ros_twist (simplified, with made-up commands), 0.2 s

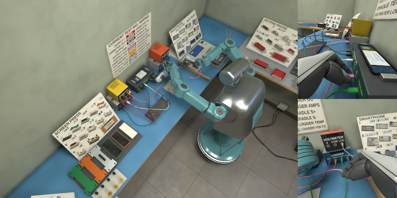R 630 -30 99, 36 65 -67, 87 -49 0, 0, tips 16 41 125, 17 51 125, 6 45 63. L 768 212 44, 71 17 -68, 29 -95 7, 0, tips 6 -34 124, 16 -52 126, 6 -45 63. Base. Camera 76 1067 1474, 35 -40 -85, -77 -64 -1

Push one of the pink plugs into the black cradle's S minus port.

right_twist: {linear: {x: 0.000, y: 0.000, z: 0.000}, angular: {x: 0.00, y: 0.00, z: 0.00}}
right_gripper: {position: 0.000}
right_thumb: {thumb_x: 0.000, thumb_y: 0.000, thumb_z: 0.000}
right_index: {index_x: 0.000, index_y: 0.000, index_z: 0.000}
right_middle: {middle_x: 0.000, middle_y: 0.000, middle_z: 0.000}
left_twist: {linear: {x: -0.007, y: 0.001, z: 0.000}, angular: {x: 0.00, y: 0.00, z: 0.00}}
left_gripper: {position: 0.000}
left_thumb: {thumb_x: -0.015, thumb_y: 0.052, thumb_z: 0.011}
left_index: {index_x: -0.010, index_y: -0.058, index_z: 0.019}
left_middle: {middle_x: 0.000, middle_y: 0.000, middle_z: 0.000}
cmd_vel: {linear: {x: 0.000, y: 0.000}, angular: {z: 0.00}}
